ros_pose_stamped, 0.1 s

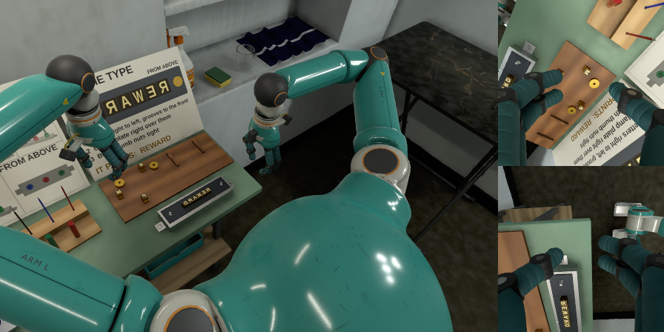R 363 -179 862, -1 -2 -100, -100 0 1, 36, tips 0 -27 145, 12 26 147, -12 26 147. L 505 164 939, 0 0 -100, 84 54 0, 48, tips 0 39 146, 12 -27 147, -12 -27 147. Base. Camera -25 274 1540, 44 -47 -76, -64 -76 10
right_pose: {position: {x: 0.3632, y: -0.1789, z: 0.8624}, orientation: {x: 0.707, y: -0.707, z: 0.005, w: 0.009}}
right_gripper: {position: 0.0362}
right_thumb: {thumb_x: 0.0000, thumb_y: -0.0273, thumb_z: 0.1453}
right_index: {index_x: 0.0115, index_y: 0.0261, index_z: 0.1465}
right_middle: {middle_x: -0.0115, middle_y: 0.0260, middle_z: 0.1469}
left_pose: {position: {x: 0.5053, y: 0.1636, z: 0.9387}, orientation: {x: 0.480, y: 0.877, z: -0.001, w: 0.001}}
left_gripper: {position: 0.0483}
left_thumb: {thumb_x: 0.0000, thumb_y: 0.0386, thumb_z: 0.1458}
left_index: {index_x: 0.0115, index_y: -0.0268, index_z: 0.1467}
left_middle: {middle_x: -0.0115, middle_y: -0.0268, middle_z: 0.1467}
base: {forward: 0.0000, left: 0.0000, turn_left: 0.000}

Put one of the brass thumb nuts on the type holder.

right_pose: {position: {x: 0.3634, y: -0.1786, z: 0.8624}, orientation: {x: 0.707, y: -0.707, z: 0.004, w: 0.009}}
right_gripper: {position: 0.0365}
right_thumb: {thumb_x: 0.0000, thumb_y: -0.0272, thumb_z: 0.1453}
right_index: {index_x: 0.0115, index_y: 0.0268, index_z: 0.1460}
right_middle: {middle_x: -0.0115, middle_y: 0.0263, middle_z: 0.1469}
left_pose: {position: {x: 0.5422, y: 0.1427, z: 0.9120}, orientation: {x: 0.297, y: 0.955, z: 0.000, w: 0.002}}
left_gripper: {position: 0.0340}
left_thumb: {thumb_x: 0.0000, thumb_y: 0.0264, thumb_z: 0.1458}
left_index: {index_x: 0.0115, index_y: -0.0239, index_z: 0.1468}
left_middle: {middle_x: -0.0115, middle_y: -0.0239, middle_z: 0.1468}
base: {forward: -0.0001, left: 0.0002, turn_left: 0.000}
